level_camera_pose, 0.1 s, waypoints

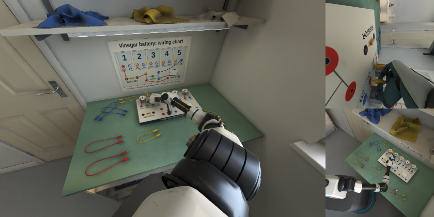R -86 593 671, -31 61 73, -95 -17 -26, 1, tips 15 35 106, 19 56 108, 7 45 62, -10 43 55, -22 42 51. Base. Head -50 45. Camera 1503, 0 71 70, 100 -1 0
R479648418469561573405483474001t500500500i500500500m500500500r500500500l500500500 B500500500 E500500

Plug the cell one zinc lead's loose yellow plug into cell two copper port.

R479649416470561573405484474000t504516491i503485490l500500501 E503500
